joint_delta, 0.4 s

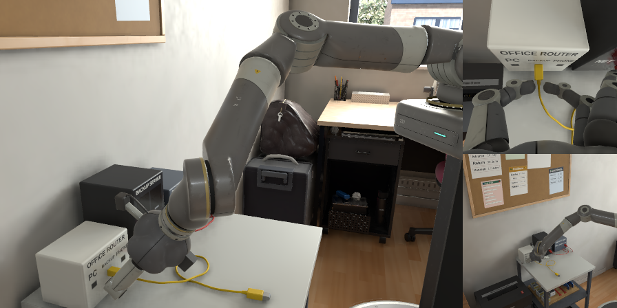R joints 8 81 52 73 94 -83 43, 801 125 41, 48 -42 -77, -57 -81 9, 13, tips 0 -20 160, 30 123 159, 0 16 160, -30 122 160. Torso joints 751. Base. Camera 740 754 468, -19 -93 -30, -98 20 1

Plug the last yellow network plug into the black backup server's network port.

R511480500539498501510516t500492499i500502498m500508500r500504496 B500500500
